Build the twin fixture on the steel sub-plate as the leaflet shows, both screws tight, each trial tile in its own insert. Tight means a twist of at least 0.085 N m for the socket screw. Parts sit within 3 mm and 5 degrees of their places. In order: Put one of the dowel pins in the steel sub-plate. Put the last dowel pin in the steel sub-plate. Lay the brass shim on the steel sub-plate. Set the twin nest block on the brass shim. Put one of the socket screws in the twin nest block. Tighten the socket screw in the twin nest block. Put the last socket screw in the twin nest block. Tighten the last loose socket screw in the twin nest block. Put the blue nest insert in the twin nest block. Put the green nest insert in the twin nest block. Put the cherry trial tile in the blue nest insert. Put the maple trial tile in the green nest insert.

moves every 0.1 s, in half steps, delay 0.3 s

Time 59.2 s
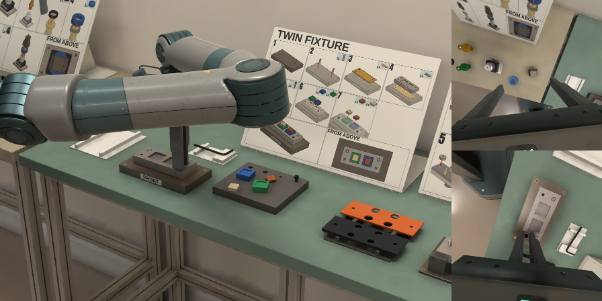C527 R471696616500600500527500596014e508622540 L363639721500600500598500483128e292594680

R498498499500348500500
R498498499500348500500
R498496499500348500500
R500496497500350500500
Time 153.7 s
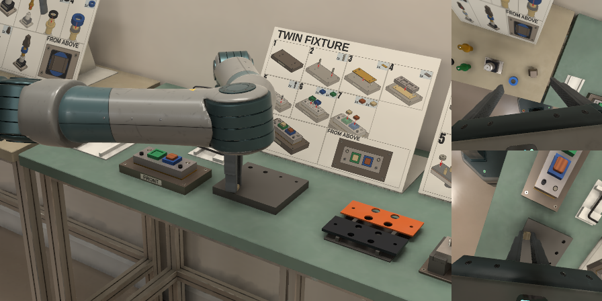C527 R500702601500600500532500595020e501623517 L363639721500600500598500483128e292594680

R489428505500502500500
R476422513500504500500
R445436532500510500500
R417454551500516500500e534534573
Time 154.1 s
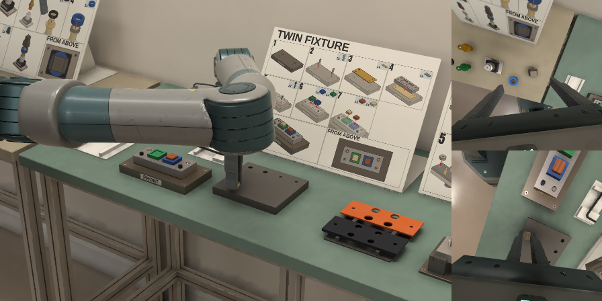C527 R500699601500600500532500595020e501623517 L363639721500600500598500483128e292594680

R394474567500522500500
R385484573499524502500
R381494575499524502500
R381500575500522503500
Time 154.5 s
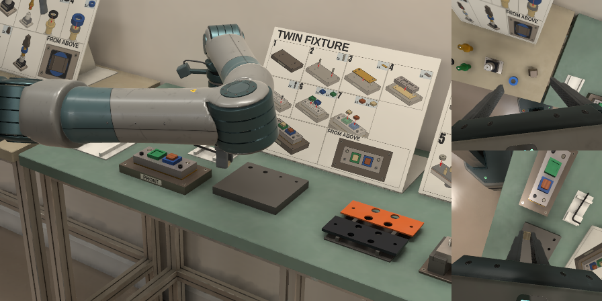C527 R493688606500600500536500593020e503624521 L363639721500600500598500483128e292594680

R382506573502522501500
R387512569502520501500
R405518558500514500500
R430522543
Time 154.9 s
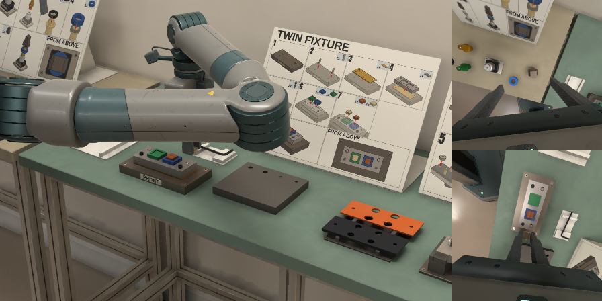C527 R475687618500600500548500587020e510633542 L363639721500600500598500483128e292594680

R457518526500504500500
hold
hold
hold
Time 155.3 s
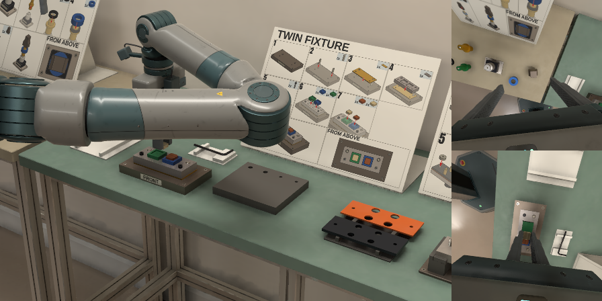C527 R459690628500600500556500583020e512642565 L363639721500600500598500483128e292594680

hold
hold
hold
hold
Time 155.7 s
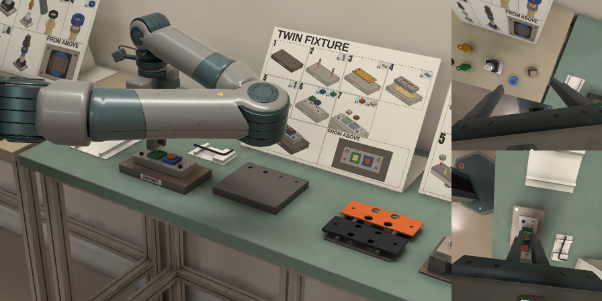C527 R456691630500600500557500582020e511644569 L363639721500600500598500483128e292594680

hold
R497506498
R497512498
R498518499
R498516499
R498512499
hold
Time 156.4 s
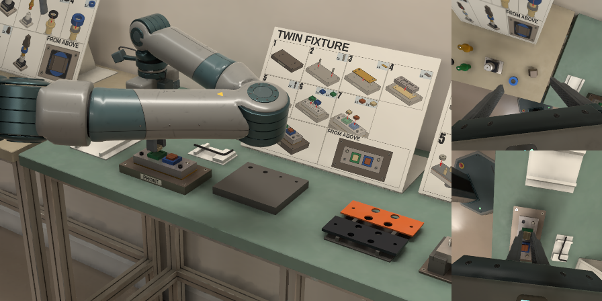C527 R456692630500600500557500582020e511644568 L363639721500600500598500483128e292594680

hold
hold
R498498499500502500514
R498498499500502500509
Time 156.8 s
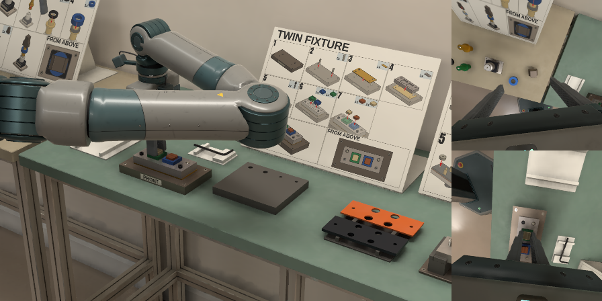C527 R456694630500600500557500582020e512644568 L363639721500600500598500483128e292594680

hold
hold
hold
hold
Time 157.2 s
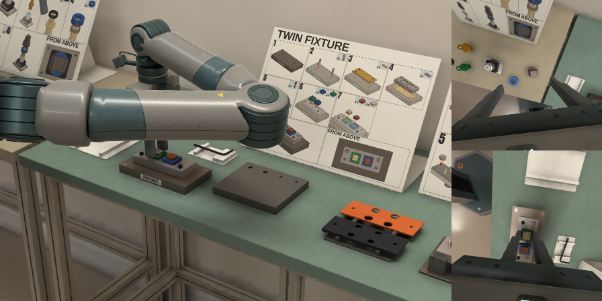C527 R456695630500600500557500582029e512644568 L363639721500600500598500483128e292594680

R500476497
R499452494500500500540
R503428485500500500540
R507416473500500500540
R510418465500500500531
R511432464
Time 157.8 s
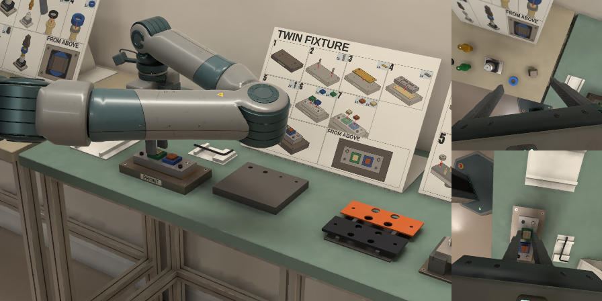C527 R457692629500600500557500582040e512644568 L363639721500600500598500483128e292594680

R507456473
R503476485
hold
hold
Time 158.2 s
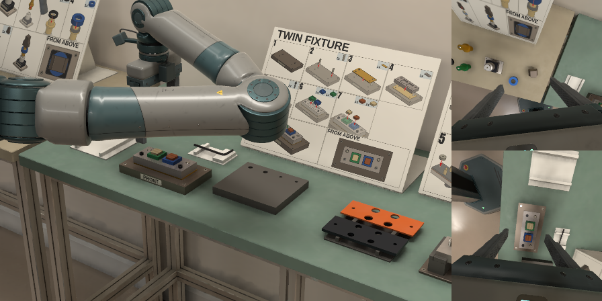C527 R458679625500600500558500582100e512640566 L363639721500600500598500483128e292594680

hold
hold
hold
hold
